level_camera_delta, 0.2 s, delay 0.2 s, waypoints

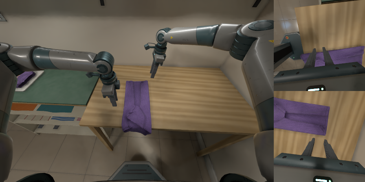R 110 461 576, -14 99 0, 0 0 100, 41. L -127 481 346, 0 100 0, 0 0 100, 29. Base. Head 0 48. Camera 574, 0 75 67, 100 0 0

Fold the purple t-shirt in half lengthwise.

R497503504 L506501533500500500503 B500500500 E500500
